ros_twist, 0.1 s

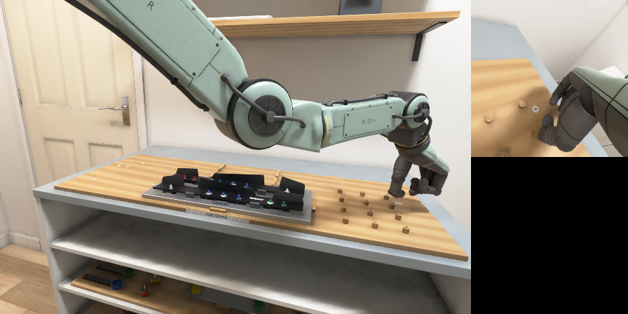R 758 -367 41, 7 9 -99, 81 -59 0, 11, tips 22 35 129, 23 78 131, 8 52 90, -13 48 79. Base. Camera -8 -375 312, 78 56 -27, 59 -81 3

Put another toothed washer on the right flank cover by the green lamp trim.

twist: {linear: {x: 0.046, y: 0.036, z: -0.040}, angular: {x: 0.00, y: 0.00, z: 0.00}}
gripper: {position: 0.011}
thumb: {thumb_x: 0.000, thumb_y: 0.000, thumb_z: 0.000}
index: {index_x: 0.000, index_y: 0.000, index_z: 0.000}
middle: {middle_x: 0.000, middle_y: 0.000, middle_z: 0.000}
ring: {ring_x: 0.000, ring_y: 0.000, ring_z: 0.000}
cmd_vel: {linear: {x: 0.000, y: 0.000}, angular: {z: 0.00}}
